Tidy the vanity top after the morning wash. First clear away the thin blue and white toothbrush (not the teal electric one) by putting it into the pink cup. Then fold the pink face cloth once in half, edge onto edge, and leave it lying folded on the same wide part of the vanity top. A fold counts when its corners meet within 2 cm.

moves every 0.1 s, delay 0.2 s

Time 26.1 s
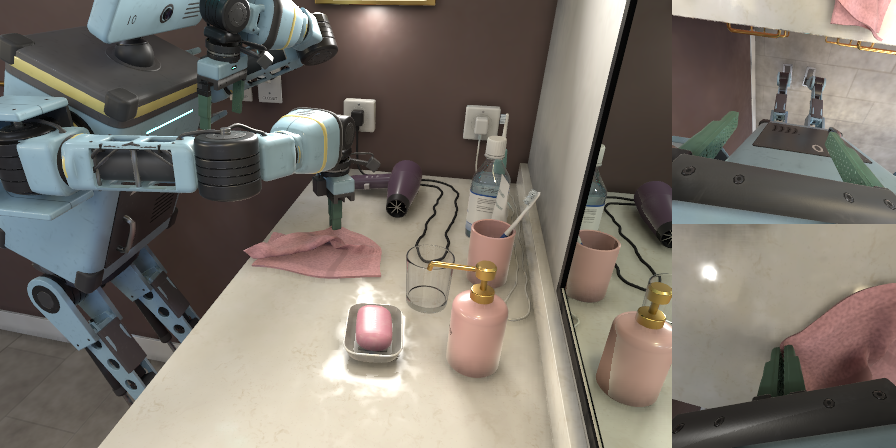C528 R499632493500600500535500406003e458569428 L440574507484598511464505407110e487541564

R501502497
R501498495500500499500
R503492492501500498500
R505482488502500497500
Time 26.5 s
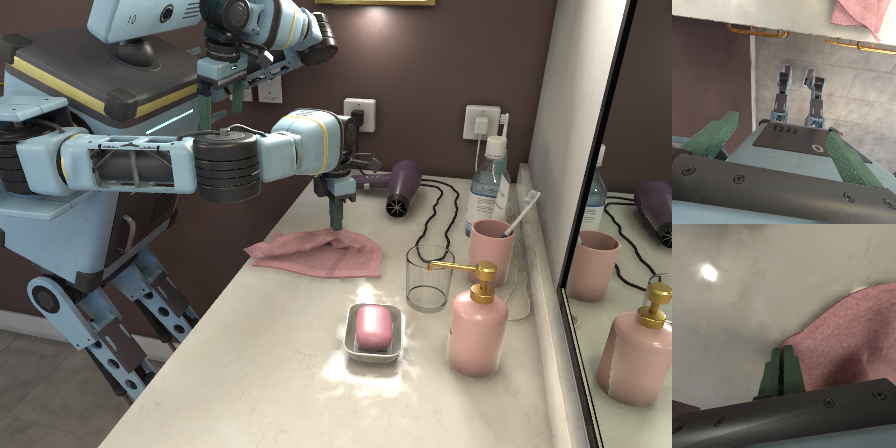C528 R499632492500600500536500407003e458569427 L440574507484598511464505407110e487541564

R506473485502500496500e495482482
R508470481503500495500
R510472477504500495500
R511476473505500495500
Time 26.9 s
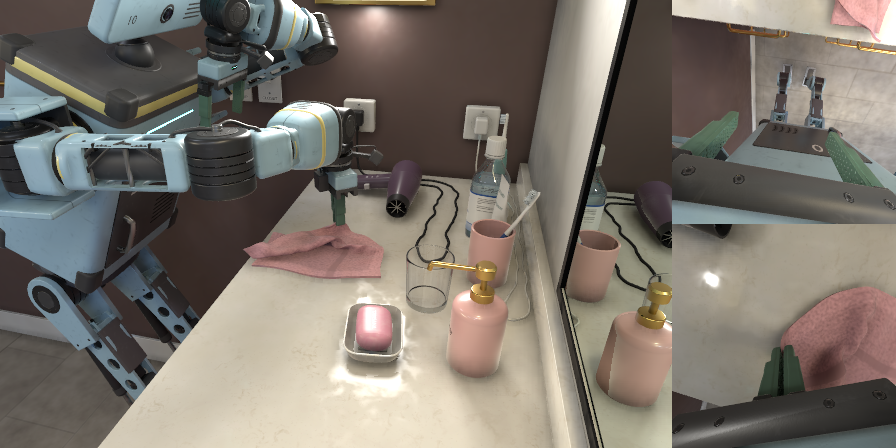C528 R501625487505600502536500407003e457565421 L440574507484598511464505407110e487541564

R511480471506500495500
R510487471506499496500
R510494473505499496500
R508499480504500497500
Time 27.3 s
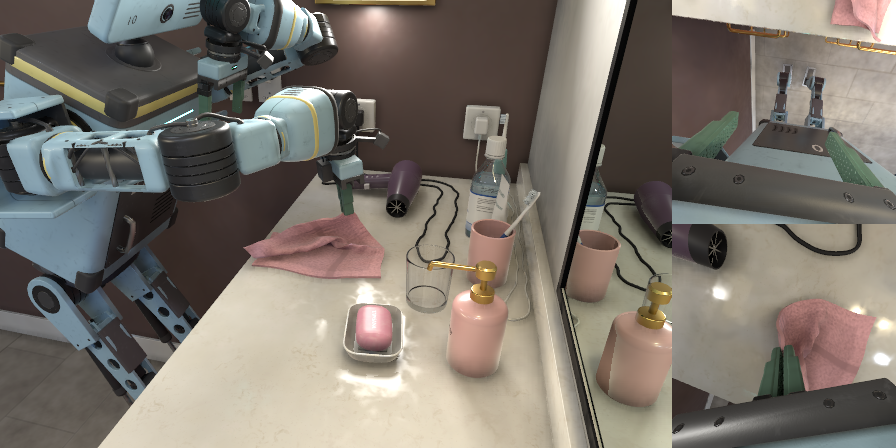C528 R506614475513599510536505407003e452560409 L440574507484598511464505407110e487541564

R505502487502500498500
R502502493501500499500
hold
hold
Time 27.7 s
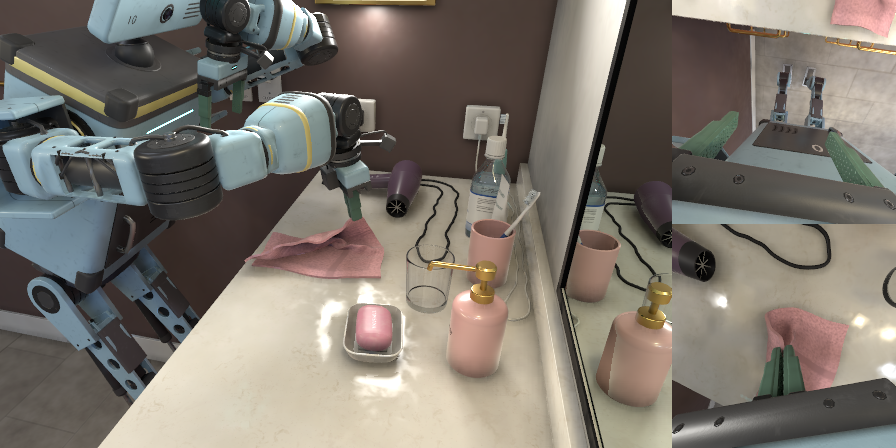C528 R509612466517597516537508407003e448562400 L440574507484598511464505407110e487541564

hold
hold
hold
R500497496501500499500
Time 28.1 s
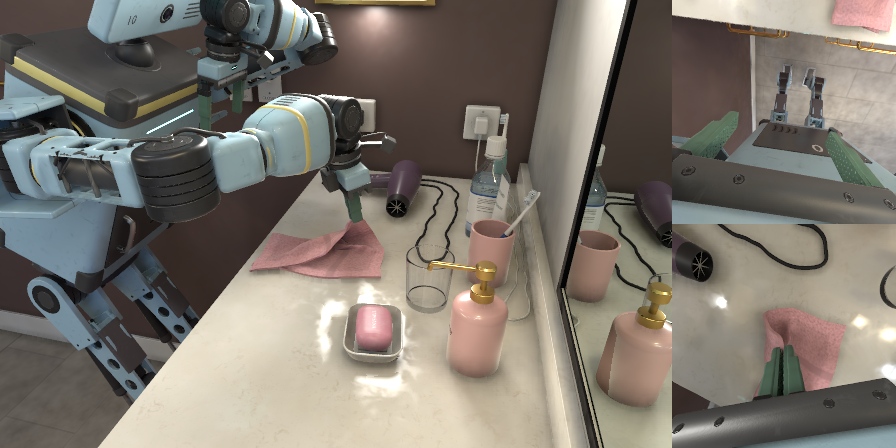C528 R509613465518597516537509407003e448562399 L440574507484598511464505407110e487541564

R500495491502499498500
R502497483503499497500
R505501478505499496500
R508508476506499495500
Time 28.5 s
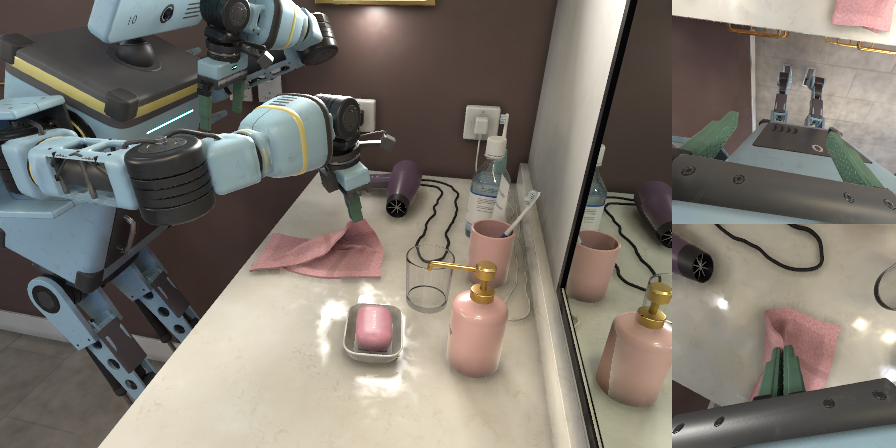C528 R509611463520596518538509408003e446562397 L440574507484598511464505407110e487541564

R510516477505499496500
R510519482504499498500
R509519485503500499500
R506515490502500500500
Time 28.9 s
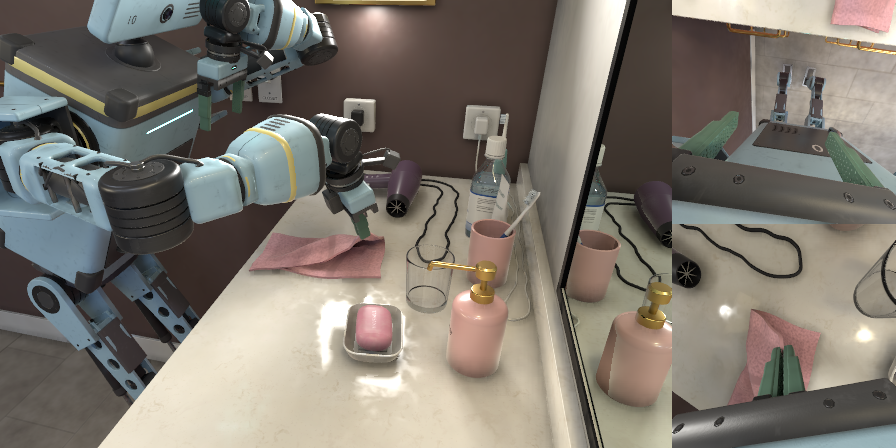C528 R512616452525593525540514409003e441567389 L440574507484598511464505407110e487541564

R504510494
R502505497
hold
hold
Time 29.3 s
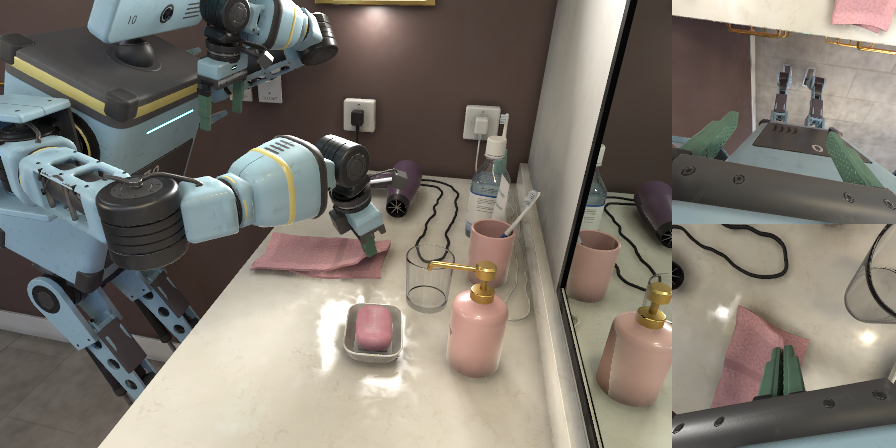C528 R515622448525593528540516410003e439572387 L440574507484598511464505407110e487541564

hold
R501502500
R502504499
R503508498
R504511496
R504512496
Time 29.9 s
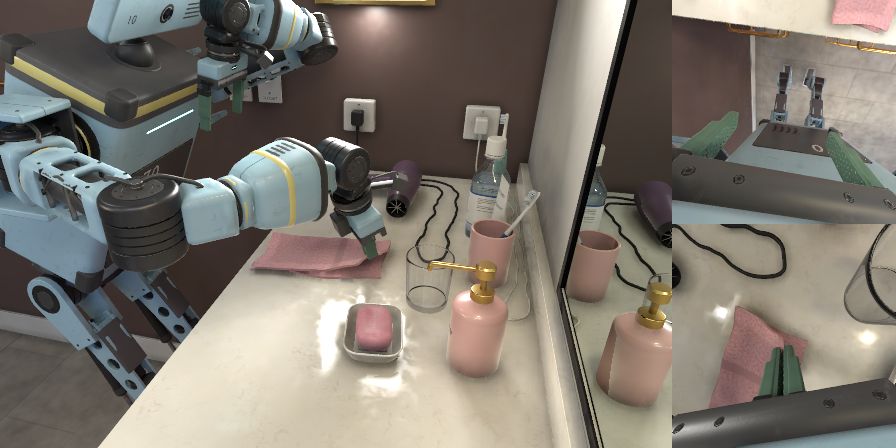C528 R515623448525593528540516410003e440572387 L440574507484598511464505407110e487541564

R503510497
R502507498
R501504498501500500511
R501500497
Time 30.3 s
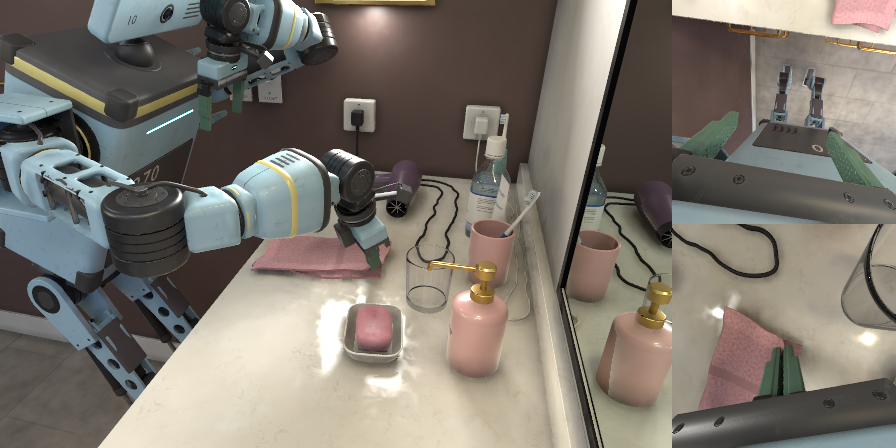C528 R517628447525593528540516410003e440575388 L440574507484598511464505407110e487541564

R501497497500500500513e499495499
R501496497
R501496497
R501498498
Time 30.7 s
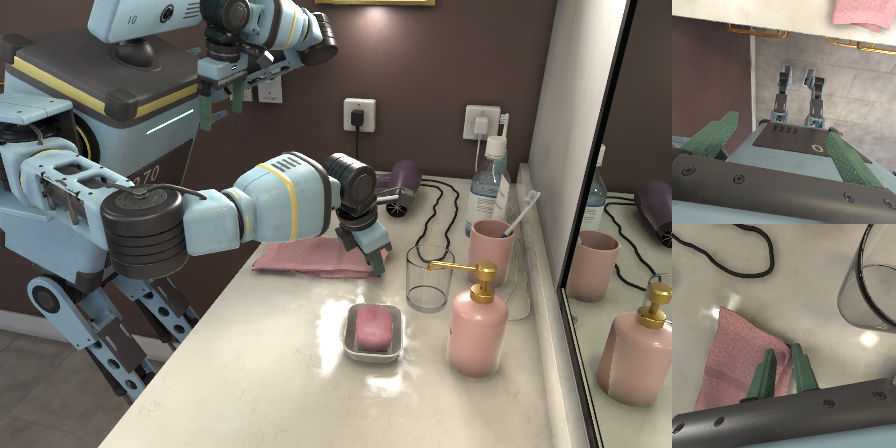C528 R517628445525593528540517410026e440575387 L440574507484598511464505407110e487541564

hold
hold
R500495500
R500490500500500500504
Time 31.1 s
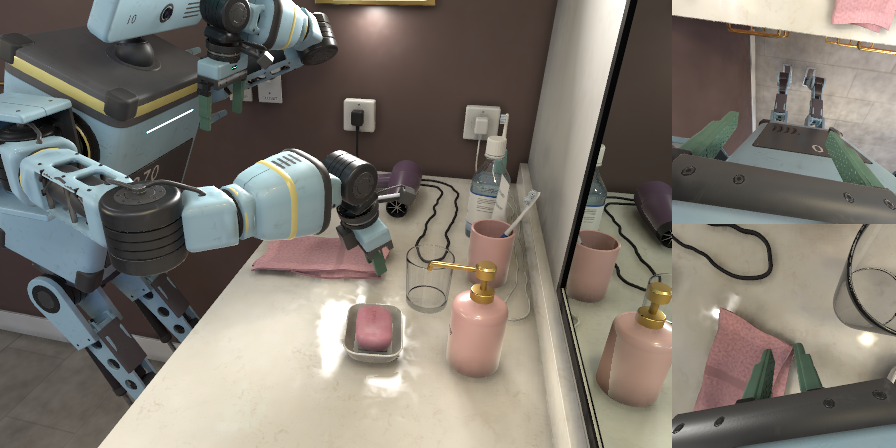C528 R518627445525593528540516410026e439574387 L440574507484598511464505407110e487541564

R498484500
R495480500499501501506
R488479500498505502500
R481482501498508504506
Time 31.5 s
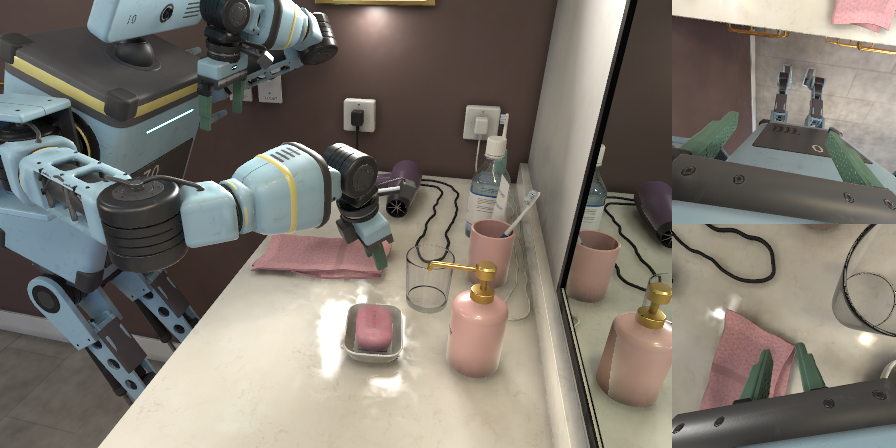C528 R517623445525593528540517410030e439572387 L440574507484598511464505407110e487541564

R473486501497511506500
R467489501496513508507
R464490501496514508500
R462490501496515508507
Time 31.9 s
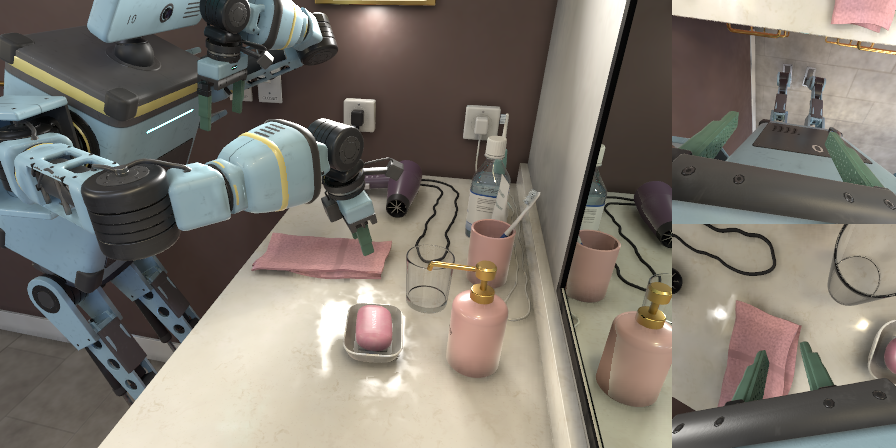C528 R509615445523595522528515405040e437566384 L440574507484598511464505407110e487541564

R460491502495515508500e493484495
R459493503495514508507e494483497
R456495505496514509500
R455496506496514508506
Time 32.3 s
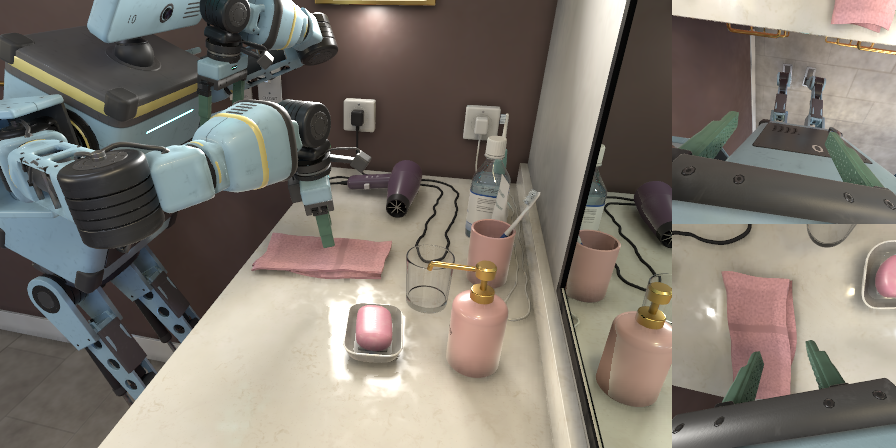C528 R493610446516598511505511401054e434560382 L440574507484598511464505407110e487541564

R456497505496513508500
R460496505497511507503
R471497504498509505500
R481499503498506504500
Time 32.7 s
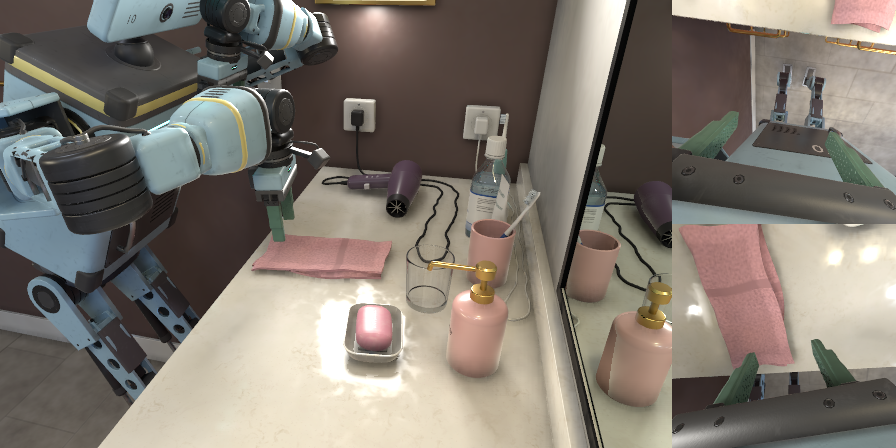C528 R473608448505600503483504401067e431556380 L440574507484598511464505407110e487541564

R491500501
hold
R500500500
hold
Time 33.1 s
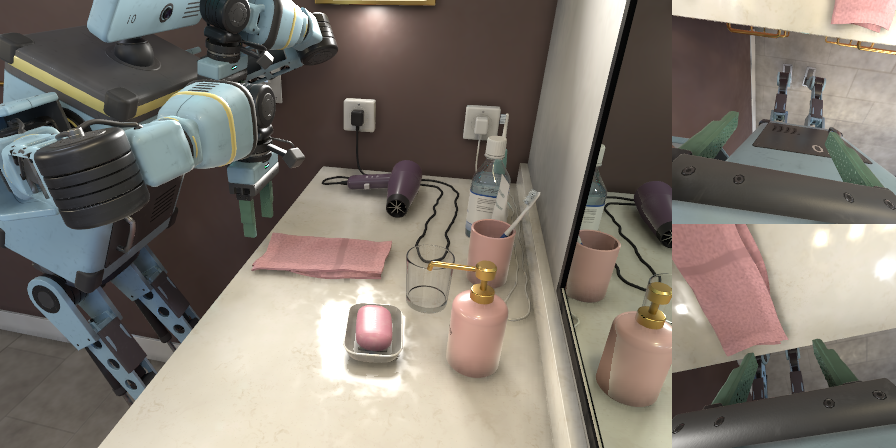C528 R464607450500600500474500403070e431554380 L440574507484598511464505407110e487541564

hold
hold
hold
hold
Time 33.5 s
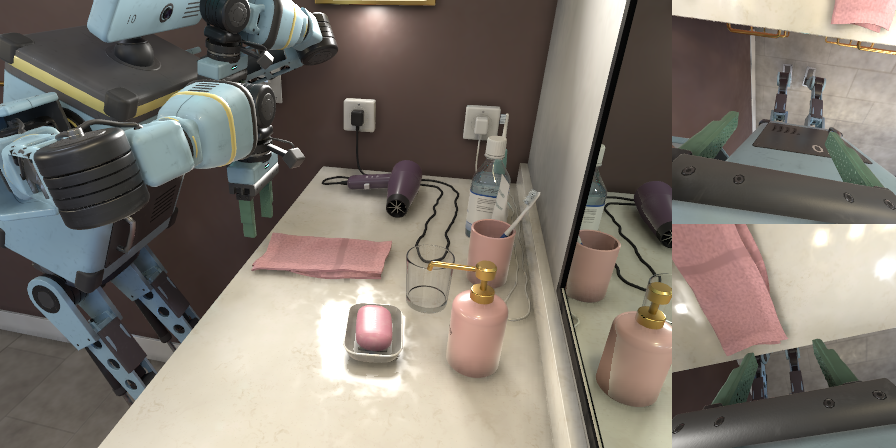C528 R464607450500600500474500403070e431554380 L440574507484598511464505407110e487541564

hold
hold
hold
hold
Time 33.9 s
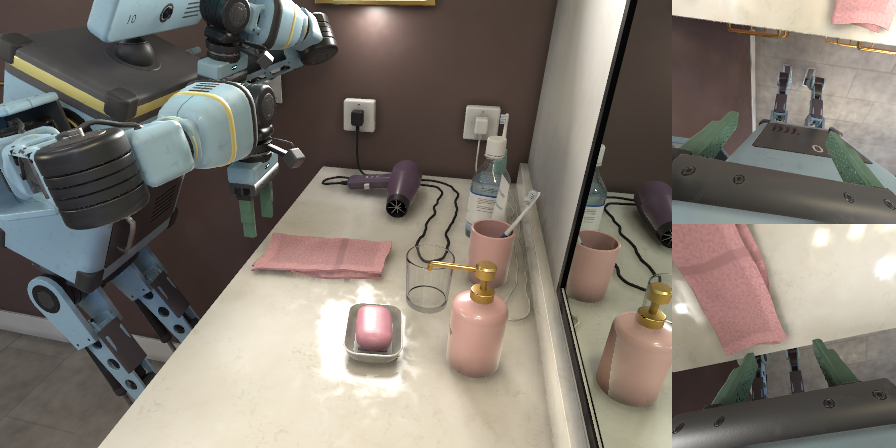C528 R464607450500600500474500403070e431554380 L440574507484598511464505407110e487541564

done
